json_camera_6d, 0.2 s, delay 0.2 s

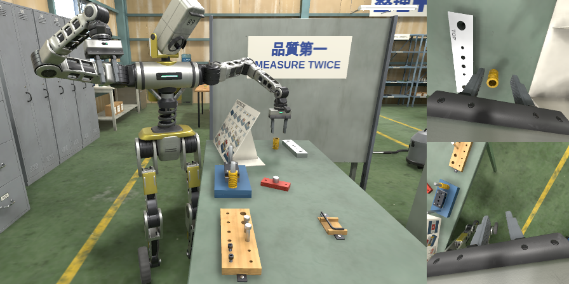R -338 -205 887, 18 98 6, -80 18 -57, 32. L 356 -61 1489, 0 95 30, -100 0 0, 54. Base. Camera 509, 0 -95 -30
{"right": {"position": [-0.338, -0.205, 0.887], "rotation": [0.575, -0.051, -0.817, -0.799, 0.181, -0.574], "gripper": 0.032}, "left": {"position": [0.356, -0.061, 1.489], "rotation": [-0.005, 0.299, -0.954, -1.000, -0.001, 0.005], "gripper": 0.054}, "base": [0.000, 0.000, 0.000]}

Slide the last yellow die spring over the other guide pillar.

{"right": {"position": [-0.338, -0.206, 0.887], "rotation": [0.575, -0.051, -0.817, -0.799, 0.180, -0.574], "gripper": 0.032}, "left": {"position": [0.356, -0.056, 1.540], "rotation": [-0.004, 0.301, -0.954, -1.000, 0.000, 0.004], "gripper": 0.054}, "base": [0.000, 0.000, 0.000]}
